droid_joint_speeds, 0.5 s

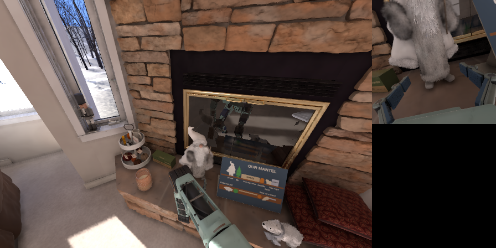R joints -27 98 -3 87 -137 86 4, 620 61 95, 95 -29 -10, -29 -96 2, 138. Torso joints 102. Base. Head 0 31. Camera 10 135 946, 86 0 -51, 0 -100 0

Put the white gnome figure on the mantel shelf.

[0.07, 0.21, -0.05, -0.52, 0.02, -0.26, -0.17, 0.00, 0.000, 0.000, 0.000, 0.000, 0.00, 0.00]
